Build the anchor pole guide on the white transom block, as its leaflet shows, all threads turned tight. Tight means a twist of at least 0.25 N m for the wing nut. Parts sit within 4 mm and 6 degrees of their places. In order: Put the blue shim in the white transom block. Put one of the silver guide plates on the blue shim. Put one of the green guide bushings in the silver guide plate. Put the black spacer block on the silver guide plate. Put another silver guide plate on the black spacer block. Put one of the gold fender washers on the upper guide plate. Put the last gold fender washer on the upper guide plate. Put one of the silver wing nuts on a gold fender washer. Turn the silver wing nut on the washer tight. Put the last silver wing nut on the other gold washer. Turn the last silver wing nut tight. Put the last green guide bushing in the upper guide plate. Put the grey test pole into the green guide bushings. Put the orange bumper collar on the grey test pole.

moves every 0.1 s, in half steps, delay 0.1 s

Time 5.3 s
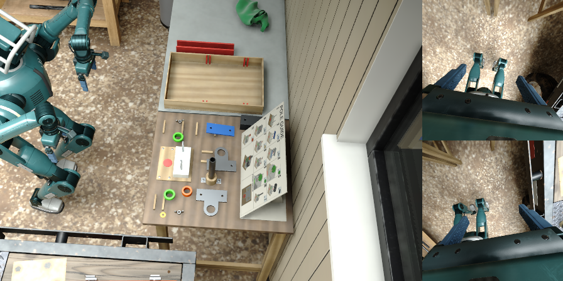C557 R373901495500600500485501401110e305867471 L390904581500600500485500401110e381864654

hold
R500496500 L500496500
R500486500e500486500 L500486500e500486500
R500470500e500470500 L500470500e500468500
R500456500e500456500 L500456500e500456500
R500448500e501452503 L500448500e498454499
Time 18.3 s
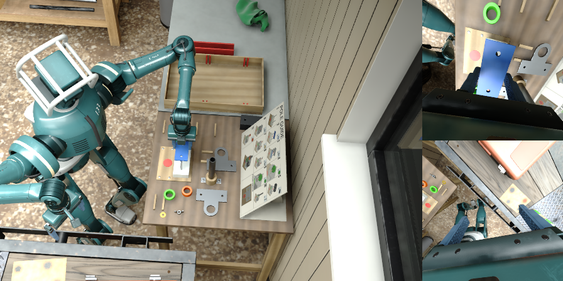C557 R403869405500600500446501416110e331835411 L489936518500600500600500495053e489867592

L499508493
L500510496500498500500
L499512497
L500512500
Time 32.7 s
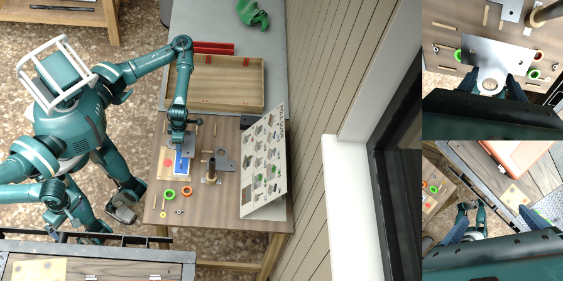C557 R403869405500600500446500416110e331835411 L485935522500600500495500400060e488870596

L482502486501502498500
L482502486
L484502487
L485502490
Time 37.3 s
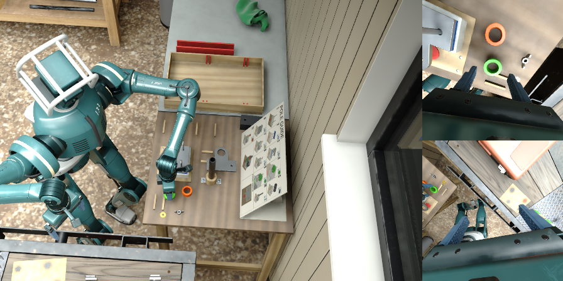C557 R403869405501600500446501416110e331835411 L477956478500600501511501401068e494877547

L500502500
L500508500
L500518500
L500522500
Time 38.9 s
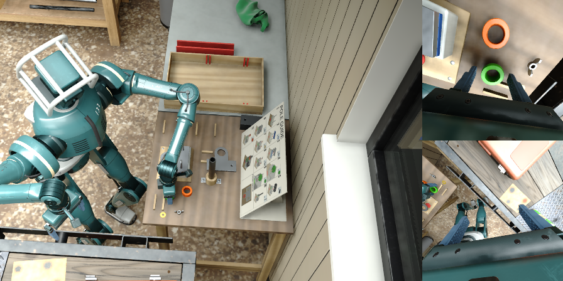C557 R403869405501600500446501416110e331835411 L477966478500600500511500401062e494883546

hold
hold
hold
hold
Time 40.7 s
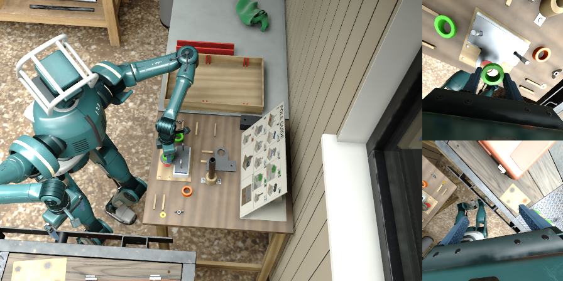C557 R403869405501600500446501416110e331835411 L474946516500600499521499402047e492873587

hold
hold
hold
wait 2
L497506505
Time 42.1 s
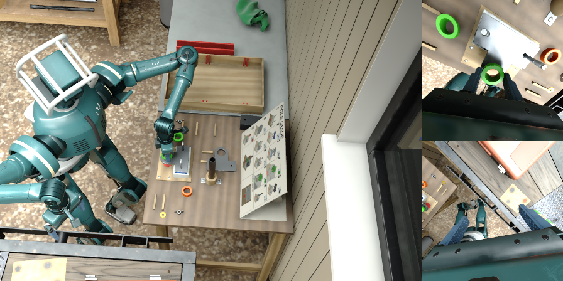C557 R403869405501600500446501416110e331835411 L473952518501600500521499402047e492875587

L500512500
L500508500
hold
hold
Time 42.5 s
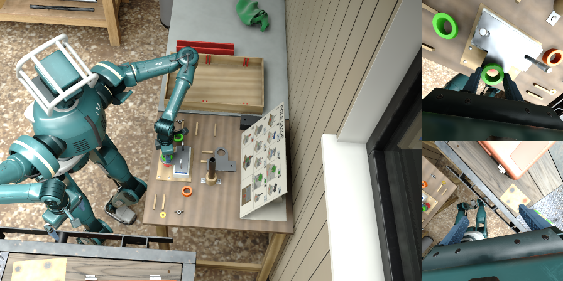C557 R403869405501600500446501416110e331835411 L473954518501600500521499402047e492876587

hold
L500502500
L500506500
L500508500
L500508500500500500515
L500506500
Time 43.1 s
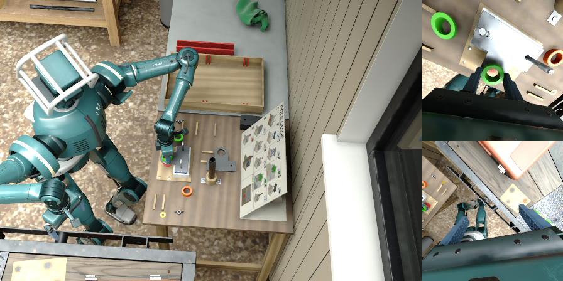C557 R403869405501600500446501416110e331835411 L473955518501600500521499402047e492877587

hold
hold
hold
hold
L500482500
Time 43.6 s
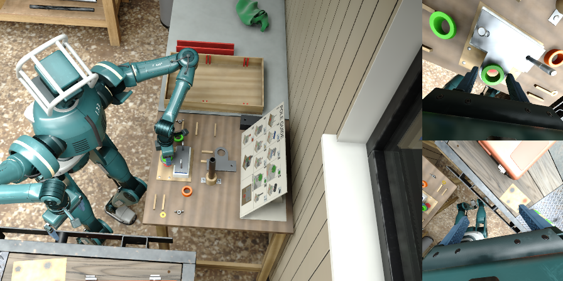C557 R403869405501600500446501416110e331835411 L473955518501600500521499402062e492877587

L500460500e495476509
L500436500e492466512
L500420500e490462515
L500412500e489464517
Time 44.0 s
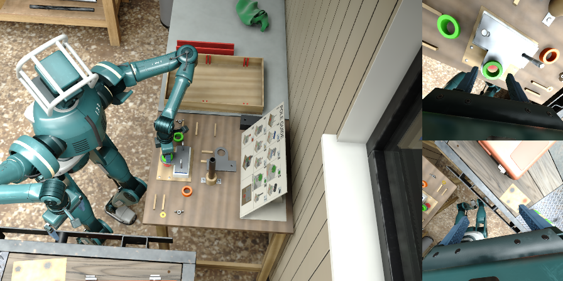C557 R403869405500600500446501416110e331835411 L473946518501600499521499402062e491871589

L500416500e489468512
L500436500e491474509
L500458500
L502478501
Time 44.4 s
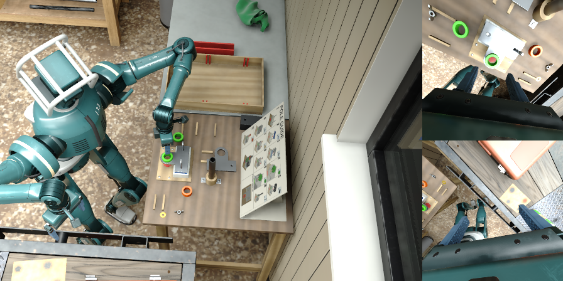C557 R403869405500600500446501416110e331835411 L473930518501600499521499402062e489865591

hold
L500500500
hold
B501501500
B507505496
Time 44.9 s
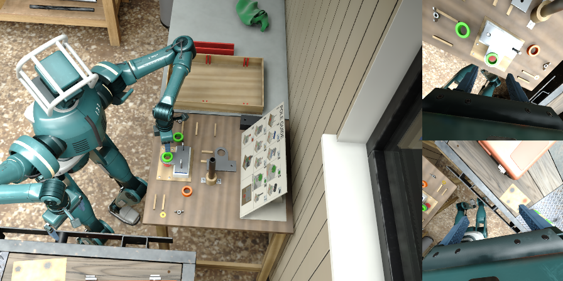C557 R403869405501600500446501416110e331835411 L473928518501600499521499402062e489865591

B518512489
B531520482
B539526477
B542529476
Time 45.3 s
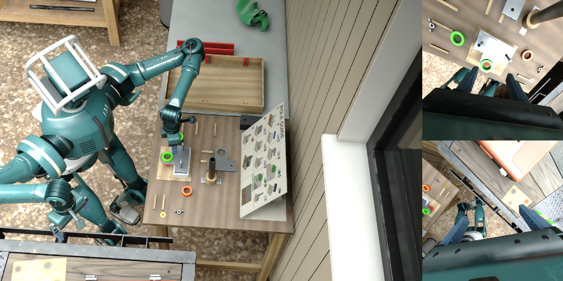C557 R411869404501600500442501418110e339835414 L486928514501600499516499401062e505865586

B539527477
B532521482
B519513489
hold
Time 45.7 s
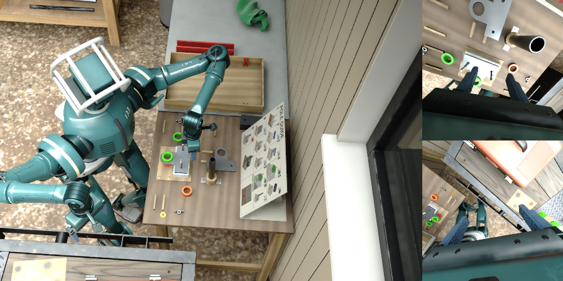C557 R422869403500600500438500422110e350835416 L502929508501600499511499401062e525865580

hold
hold
hold
hold
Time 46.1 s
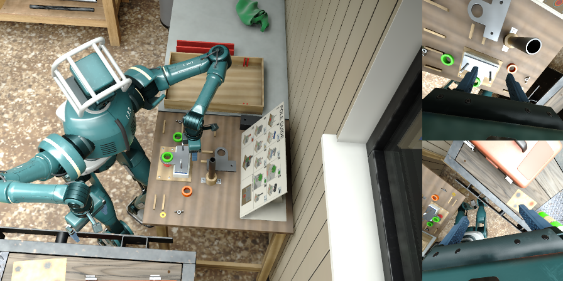C557 R421869403501600500438501422110e350835416 L501928509501600499511499401062e524865580

hold
hold
hold
L515502519499500502513
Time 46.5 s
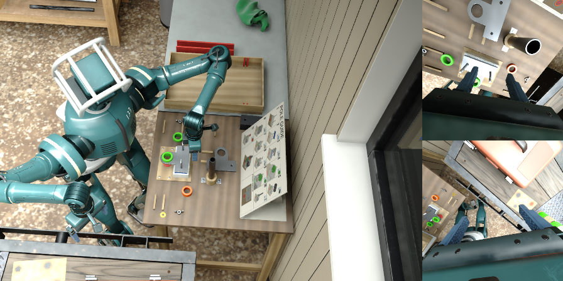C557 R421869403501600500438501422110e350835416 L501928509501600499511499401062e525865580

L531504541498502504500
L551506567496504507500
L565506583498504508500
L575508595497504510500
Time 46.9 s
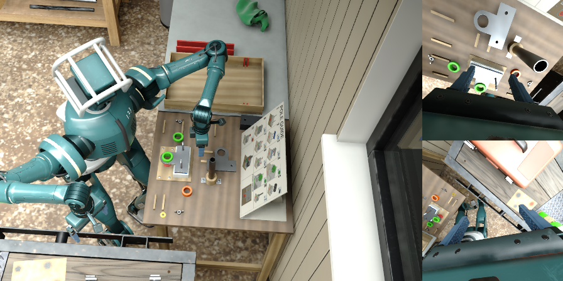C557 R421869403501600500438501422110e350835416 L511929521497600498509498400075e519872597

L577508596495506509500
L578508598495506509500
L579506599498506508500
L581506600498506508500
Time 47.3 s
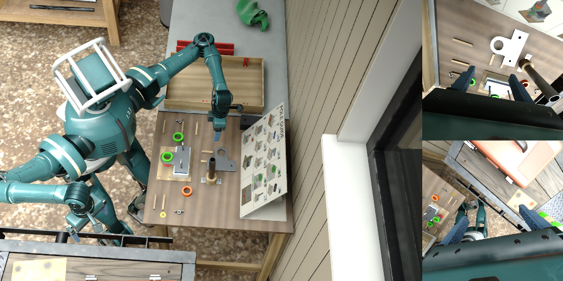C557 R421869403501600500438501422110e350835416 L527931541489599494505495400075e506881614

L580508598498506508500
L579508599495504509500
L580508598495504509500
L584510595496506507500
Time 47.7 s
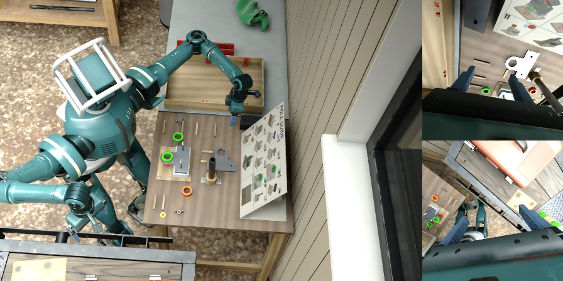C557 R421869403501600500438501422110e350835416 L543933562482598491502491400075e500884620

L590514587498506508500
L600524572498504508500
Re500500500 L607534555497504505500e561476443
L608544526499504502500
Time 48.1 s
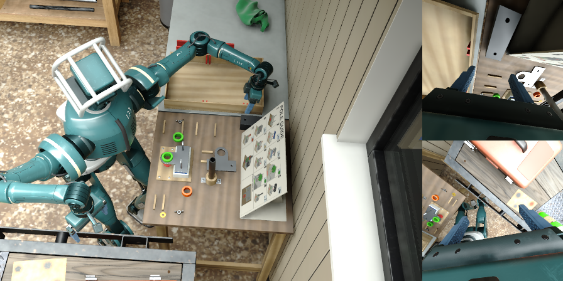C557 R421869403501600500438501422110e350835416 L563938578475596489499489401075e507882613

L606544503
L587548484503500499500
L568542472
L543536464501500498500
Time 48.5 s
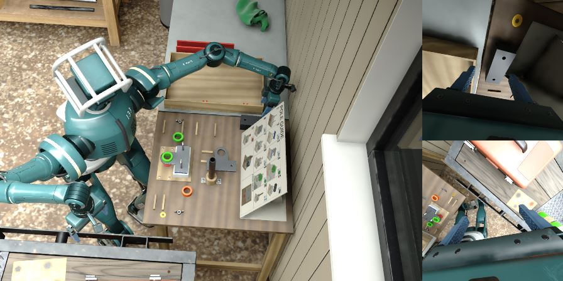C557 R421869403501600500438501422110e350835416 L581947577474596489499489401075e521881593

L523528460
L509518473
hold
L502502496
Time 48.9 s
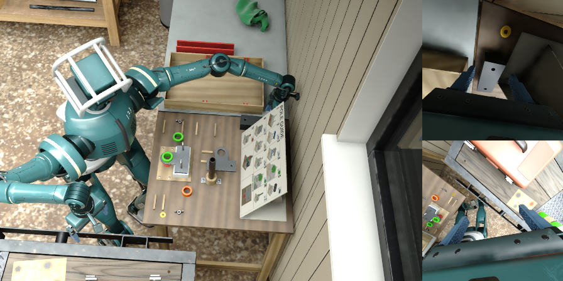C557 R421869403501600500438501422110e350835416 L583951572475596490499489401075e524883587

hold
hold
hold
L493506501499500502500
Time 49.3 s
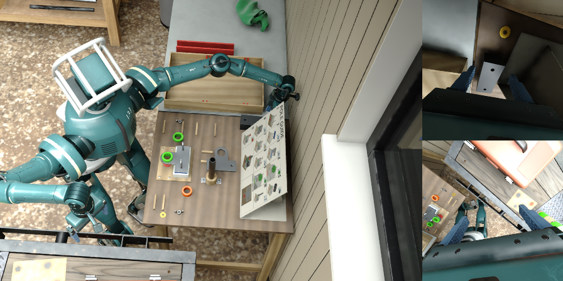C557 R421869403501600500438501422110e350835416 L584951571475596490499489401075e524883587

L484512501497500505500
L481518502497500505500
L480522499497500505500
L482526500
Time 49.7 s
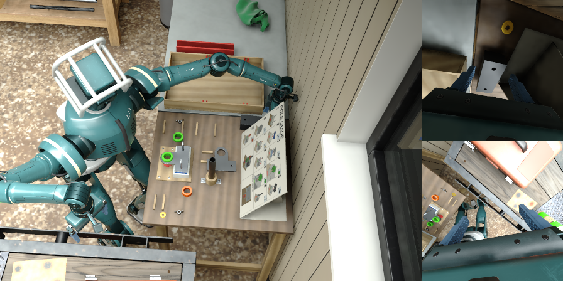C557 R421869403501600500438501422110e350835416 L580954571472595488499487401075e523884589

L483526498498500504500
L487524498
L492520498
L494516499
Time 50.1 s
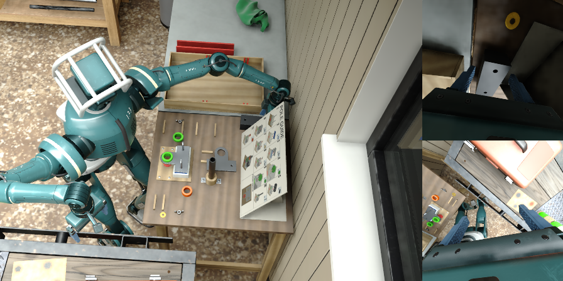C557 R421869403501600500438501422110e350835416 L577959571470595487499487401075e523886590

L496514498
L496514498
L496512498
L496508498
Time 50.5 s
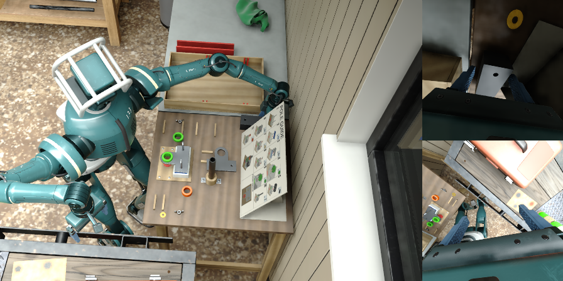C557 R421869403501600500438501422110e350835416 L577962571470595487499487401075e523887590

hold
L500500500
L500500500500500500467
hold
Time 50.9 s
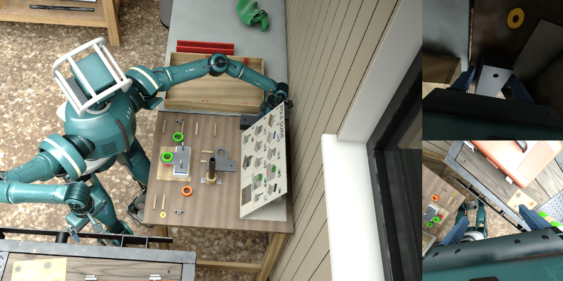C557 R421869403501600500438501422110e350835416 L576963571470595487499487401069e523887591

L500500500
hold
hold
hold
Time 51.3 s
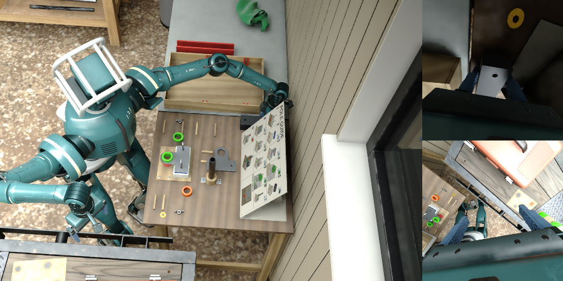C557 R421869403501600500438501422110e350835416 L576963571470595488499487401057e523887590

hold
L500500500
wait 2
L504492502
L505482503
L508474502
L507472504
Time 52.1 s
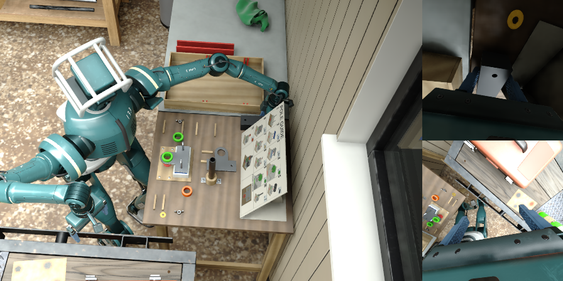C557 R421869403500600500438500422110e350835416 L577960571470595487499486401056e523886591

L506470505
L504470509
L503468511
L501468512
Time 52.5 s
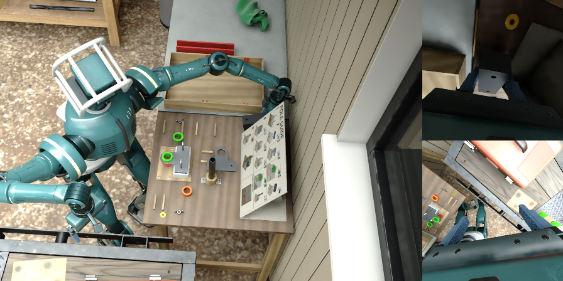C557 R421869403500600500438501422110e350835416 L578955572471595487499487401054e522884591

L500464513
L499464515
L500466513
L501472512
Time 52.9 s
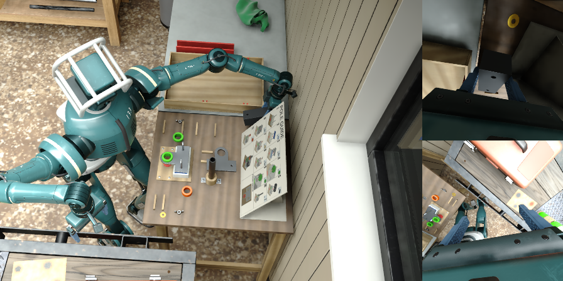C557 R421869403500600500438500422110e350835416 L578948575471595487499486401054e521882593

L501482507
hold
hold
L498498499
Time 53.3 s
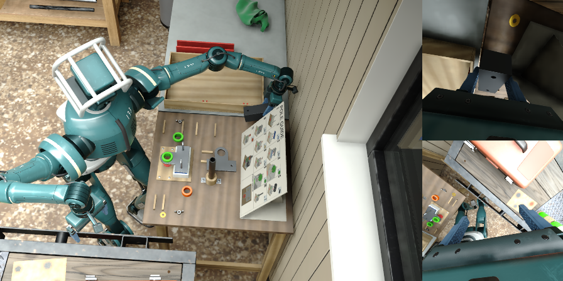C557 R421869403500600500438500422110e350835416 L579945577470595487499486401054e521881594

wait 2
L481482502502504501500
L462466503501510498500
L444450505502514496500
L433444504503518495500
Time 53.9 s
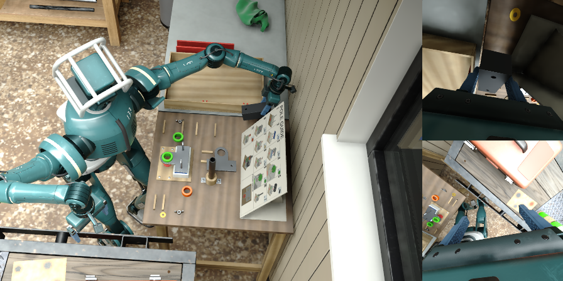C557 R421869403500600500438501422110e350835416 L574941577471595490494487401054e516879603

L426444496503524495500
L421448487503528495500
L416456475505536494500
L411464463508544493500
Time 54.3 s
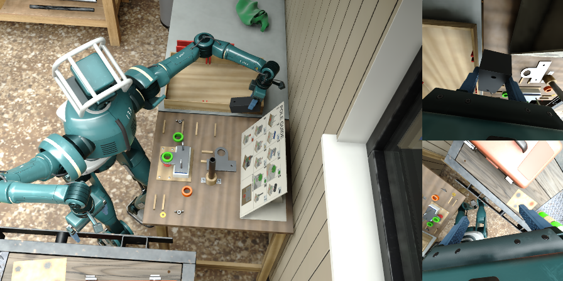C557 R421869403500600500438501422110e350835416 L558930576475597497476491403054e505882615

L406474447510554494500
L401480434513560496500
L399484430514562498500
L400486428516562499500
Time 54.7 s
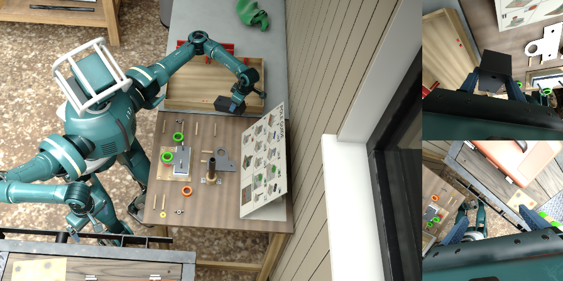C557 R421869403500600500438500422110e350835416 L539925564483598514441501419054e504882616

L402486427519562503500e543466455
L403486426520562506500e556452434
L409490419520560510500e566440406
L414496413523558512500
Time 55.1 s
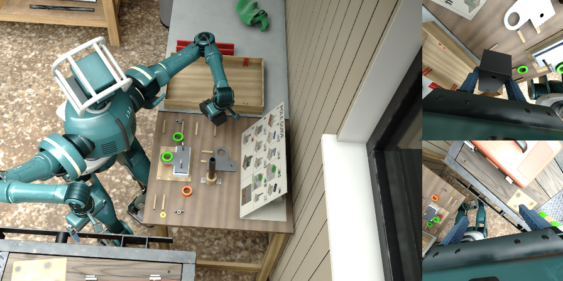C557 R421869403500600500438500422110e350835416 L519922549493595532412509453054e515874604

L428502404522554514500
L439508395520548513500
L456514389518540514500e539468324
L467520393516534513500e521484337
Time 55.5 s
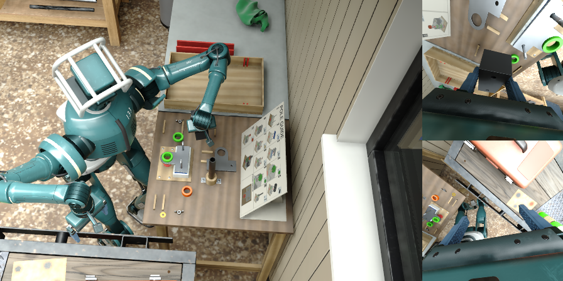C557 R421869403500600500438500422110e350835416 L505923529500588547401506489054e526864571

L478518417512526511500
L485512443508516506500
L491506469504508505500
hold
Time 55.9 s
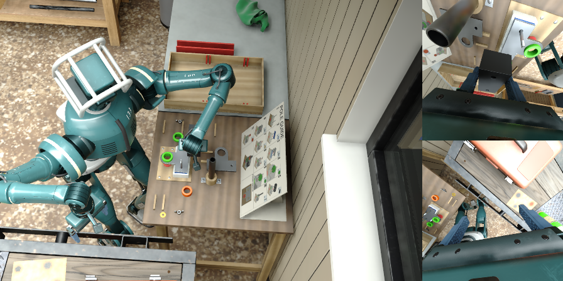C557 R421869403500600500438500422110e350835416 L501926514504584553400501505054e527864552

hold
hold
hold
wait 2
L486502497501500498500
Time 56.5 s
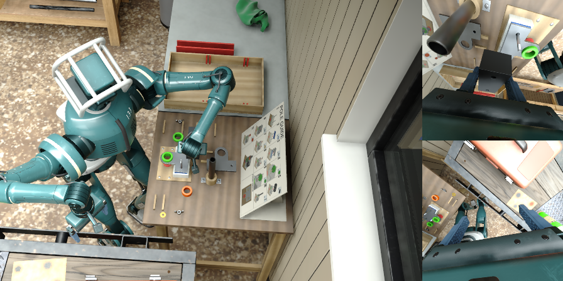C557 R421869403501600500438501422110e350835416 L501927513503584554400500506054e527864552

L471504494
L464506491
L464506491
L463506492
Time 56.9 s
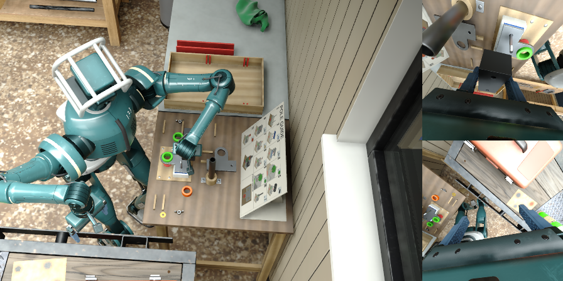C557 R421869403501600500438501422110e350835416 L494928512504584554400501506054e527865547

L467506494
L476506494
L485506494
L490506497
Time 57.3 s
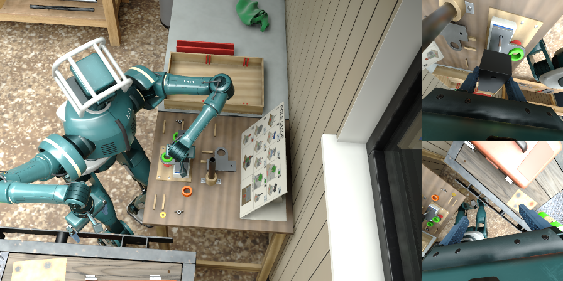C557 R421869403501600500438501422110e350835416 L489930511504584554400501506054e526865543

L494508499e500498496
L498510499e500500496
L500512500e501502498
L500512500
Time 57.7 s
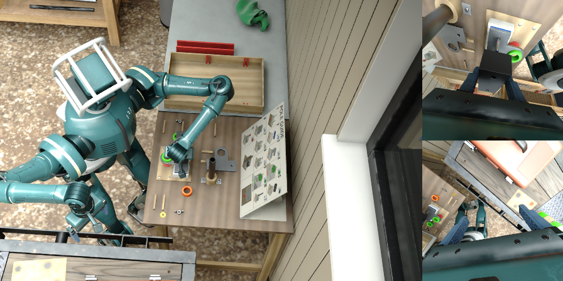C557 R421869403501600500438501422110e350835416 L488932511504584554400501506054e526866542

L500510500
L500506500
hold
hold
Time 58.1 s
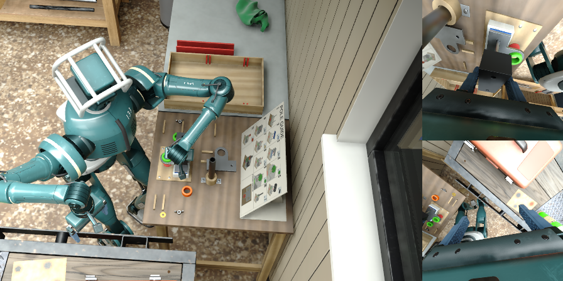C557 R421869403501600500438501422110e350835416 L488934511504584554400501506054e526867541

hold
L500512500
L500526500
L500536500
L498538499
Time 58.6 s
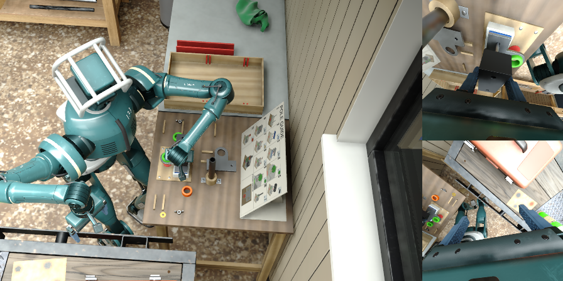C557 R421869403501600500438501422110e350835416 L488939511504584554400500506054e526870540

L500538500
L500536500
L500528500
L498520499
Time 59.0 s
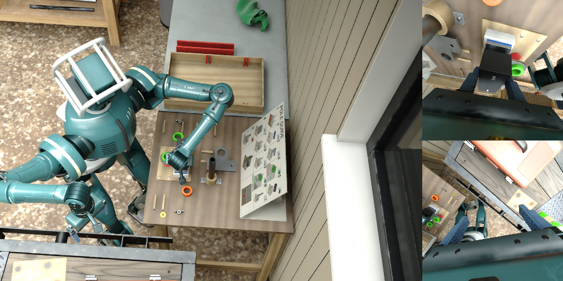C557 R421869403501600500438501422110e350835416 L488946511504584554400501506054e527874539

L498512499
L500510500500500500513e498500495
L500506500
L500502500
